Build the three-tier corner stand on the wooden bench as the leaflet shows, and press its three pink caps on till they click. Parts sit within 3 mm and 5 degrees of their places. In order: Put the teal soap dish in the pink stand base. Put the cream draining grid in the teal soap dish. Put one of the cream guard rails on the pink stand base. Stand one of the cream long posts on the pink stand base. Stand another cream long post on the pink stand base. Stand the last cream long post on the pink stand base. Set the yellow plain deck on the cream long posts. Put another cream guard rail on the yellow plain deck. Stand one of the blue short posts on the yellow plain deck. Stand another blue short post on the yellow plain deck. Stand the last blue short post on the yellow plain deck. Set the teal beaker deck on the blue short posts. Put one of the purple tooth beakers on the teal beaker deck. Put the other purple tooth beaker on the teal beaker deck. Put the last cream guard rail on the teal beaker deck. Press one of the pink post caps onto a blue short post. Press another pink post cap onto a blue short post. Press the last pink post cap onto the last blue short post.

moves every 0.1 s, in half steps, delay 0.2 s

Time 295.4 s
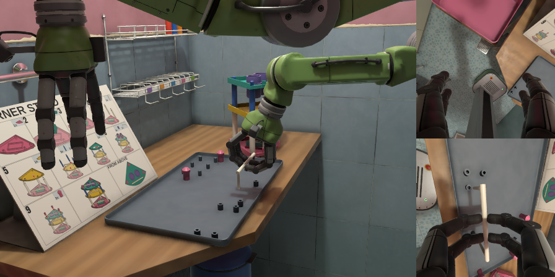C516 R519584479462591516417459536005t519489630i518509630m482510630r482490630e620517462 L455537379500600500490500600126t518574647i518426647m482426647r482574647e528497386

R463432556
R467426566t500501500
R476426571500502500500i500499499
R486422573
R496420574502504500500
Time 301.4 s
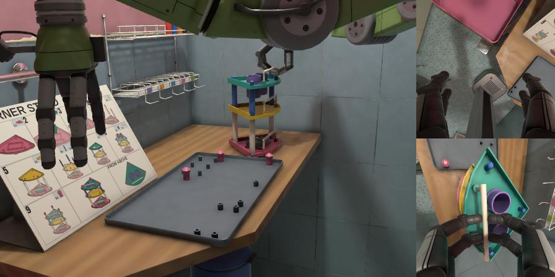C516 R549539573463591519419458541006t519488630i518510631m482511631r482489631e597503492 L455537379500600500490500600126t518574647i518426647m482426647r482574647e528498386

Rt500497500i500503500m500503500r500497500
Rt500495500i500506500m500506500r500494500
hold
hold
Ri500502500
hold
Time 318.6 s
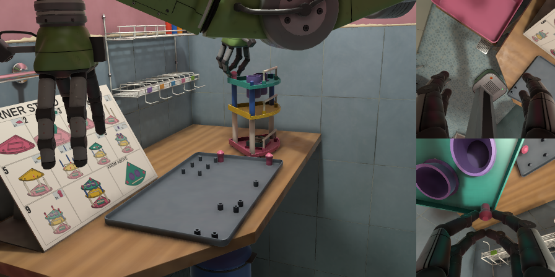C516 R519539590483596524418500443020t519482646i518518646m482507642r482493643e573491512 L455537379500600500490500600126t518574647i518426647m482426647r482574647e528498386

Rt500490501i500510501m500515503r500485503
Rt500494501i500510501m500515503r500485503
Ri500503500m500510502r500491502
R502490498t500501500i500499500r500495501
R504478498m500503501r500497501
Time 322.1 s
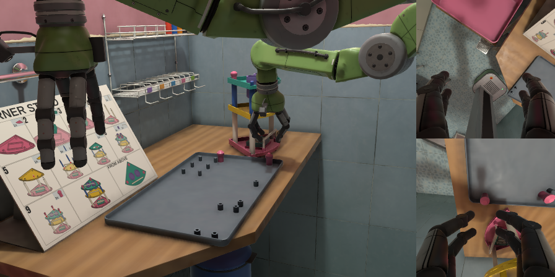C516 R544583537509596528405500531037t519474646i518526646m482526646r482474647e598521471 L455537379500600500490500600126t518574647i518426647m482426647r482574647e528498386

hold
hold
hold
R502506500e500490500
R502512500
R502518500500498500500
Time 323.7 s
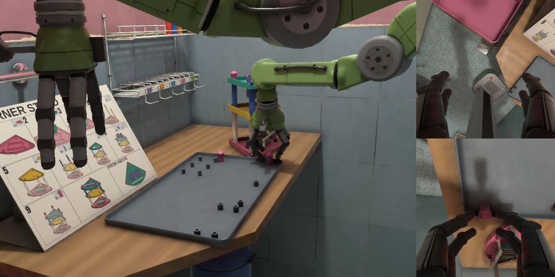C516 R544594537509595528405500530037t519474646i518526646m482526646r482474647e597522471 L455537379500600500490500600126t518574647i518426647m482426647r482574647e528498386

Rt500511500i500489500m500489500r500511500
Rt500502499i500496499m500496499r500504499
Rt500506498i500490497m500490497r500510497
Rt500503500i500497500m500497500r500503500
Rt500503501r500503501
Rt500498501i500502501m500502501r500498501
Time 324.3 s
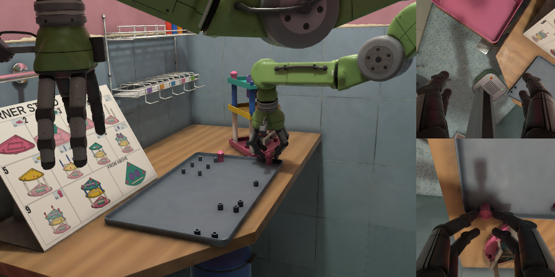C516 R544594537509595528405500530023t519480646i518519646m482519646r482482646e597522471 L455537379500600500490500600126t518574647i518426647m482426647r482574647e528498386

Rt500500499i500495498m500498499r500502499
Rt500504498i500490496m500493497r500508497
Rt500510496i500486495m500487495r500513495
R502498500t500510497i500488496m500489496r500511496
R502494500m500493498
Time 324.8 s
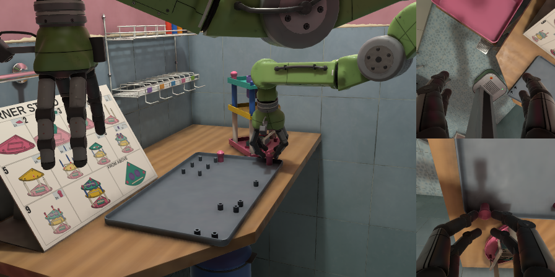C516 R544594537509595528405500530020t519481646i518516645m482515645r482486645e597522471 L455538379500600500490500600126t518574647i518426647m482426647r482574647e528498386

R502484500r500503499
R502474500
R502468498
R502466498
R502472500
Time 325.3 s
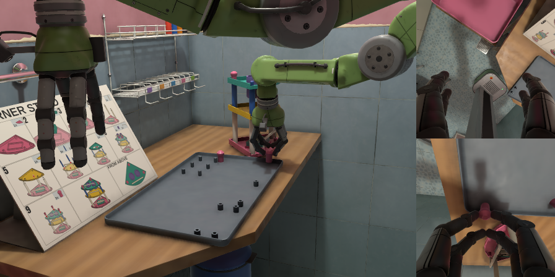C516 R544591538509595529405500530018t519482646i518516646m482507643r482494643e598521471 L455537379500600500490500600126t518574647i518426647m482426647r482574647e528498386

R502486500
hold
hold
R502486500
R502470500
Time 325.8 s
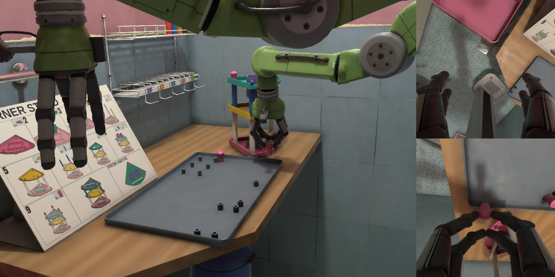C516 R544586537509595528405500530018t519482646i518516646m482507643r482494643e598520470 L455537379500600500490500600126t518574647i518426647m482426647r482574647e528498386

R502450500
R502436498500498500500
R502418498500494500500
R502404500500494500500
R502394502500494498500
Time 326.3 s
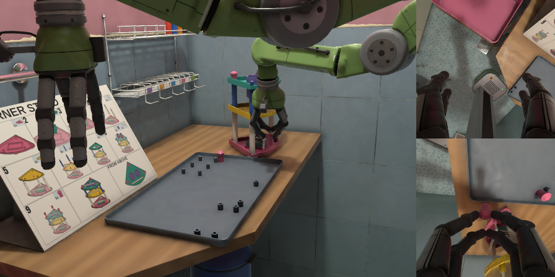C516 R544577537509595529404500530018t519482646i518516646m482507643r482494643e598518470 L455537379500600500490500600126t518574647i518426647m482426647r482574647e528498386

R502392502500494498500
R502390506500494498500
R505392510498492498500
R505392520498490498500e477462523
R507396528500488500500e474464529
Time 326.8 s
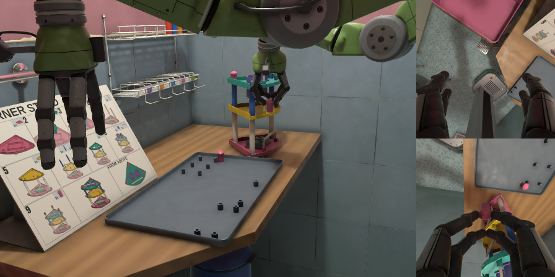C516 R544551538507595530403500524018t519482646i518516646m482507643r482494643e597510471 L455538379500600500490500600126t518574647i518426647m482426647r482574647e528498386

R508404544500486500500
R511418555500484498500
R512440571500482498500
R515460583500480500500
R517478595500476500500
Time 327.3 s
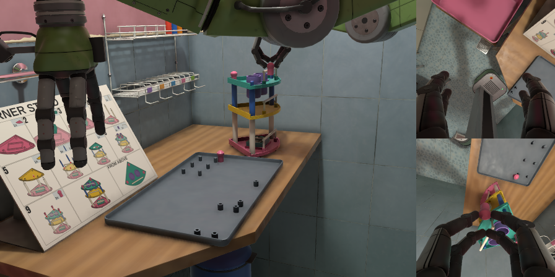C516 R546526547504595530401500512018t519482646i518516646m482507643r482494643e591501479 L455538379500600500490500600126t518574647i518426647m482426647r482574647e528498386

R517492601502474500500
R518498605504472500500
R518500607504472500500
R518502607502472500500
R518504603502474500500
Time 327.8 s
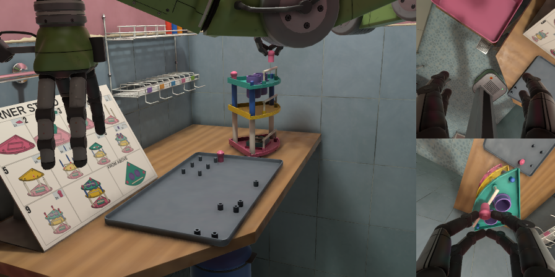C516 R549521571498596530400501491018t519482646i518516646m482507643r482494643e586497495 L455537379500600500490500600126t518574647i518426647m482426647r482574647e528498386

R517508595504476502500
R514514581504480502500
R511528559504484502500
R506536536504488500500
R503538516
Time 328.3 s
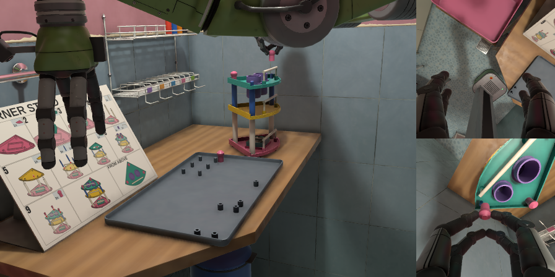C516 R553522597492596528405501469018t519482646i518516646m482507643r482494643e586493514 L455537379500600500490500600126t518574647i518426647m482426647r482574647e528498386

R502530504
R502516498
R500506496
hold
hold
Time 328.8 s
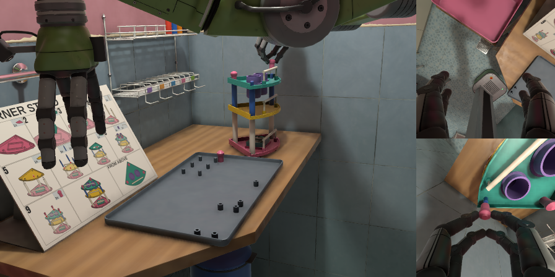C516 R553530602491595529407502464018t519482646i518516646m482507643r482494643e586496516 L455537379500600500490500600126t518574647i518426647m482426647r482574647e528498386

R500504498
R500510498
R500510498
R502508498
R502508496
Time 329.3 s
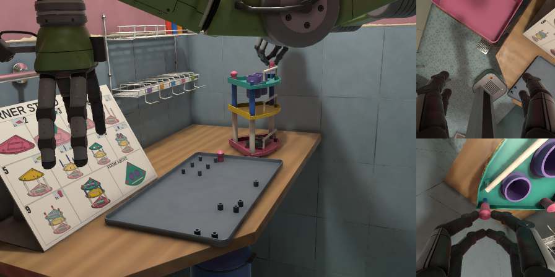C516 R553532602491595529407502464018t519482646i518516646m482507643r482494643e586496515 L455537379500600500490500600126t518574647i518426647m482426647r482574647e528498386

R502512496
R500516498
R500520500
R502516498e500512500
R502510498e500510500
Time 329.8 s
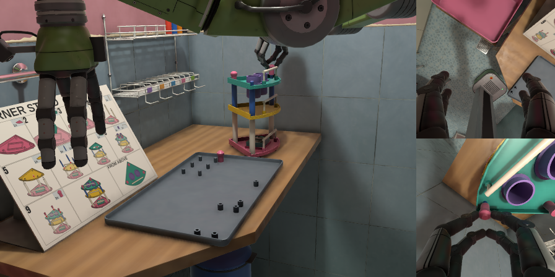C516 R553535602491595529407502464018t519482646i518516646m482507643r482494643e586498515 L455537379500600500490500600126t518574647i518426647m482426647r482574647e528498386

Re500504500
hold
hold
hold
Rt500515494i500480492m500489495r500511495
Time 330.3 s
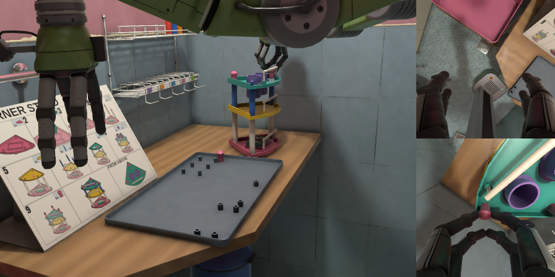C516 R553538602491595530407502464018t519482646i518516646m482507643r482494643e587500514 L455537379500600500490500600126t518574647i518426647m482426647r482574647e528498386

R502502498t500523489i500469484m500478487r500522487
R502506498t500524488i500467482m500477486r500524486
R502510498t500525487i500466481m500476485r500524485
R500516498t500525488
R500522498
R502528498498500500500
R502532498
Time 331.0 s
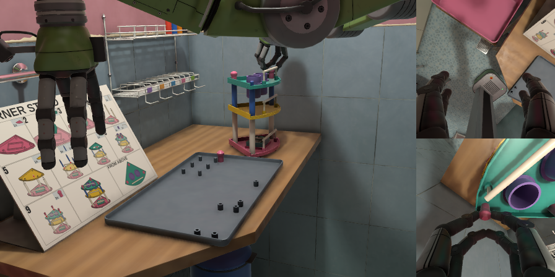C516 R553538602490595530407502464016t518484645i518516645m482505642r482495642e587500514 L455537379500600500490500600126t518574647i518426647m482426647r482574647e528498386

R502532500
hold
R502532498
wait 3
R502524500
R502516500
R502508500
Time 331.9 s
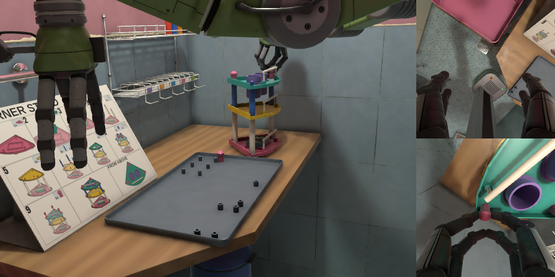C516 R553539602490595530407502464016t518484645i518515645m482505642r482495642e586500515 L455538378500600500490500600126t518574647i518426647m482426647r482574647e528498386

R502502498
hold
hold
R504502496
hold
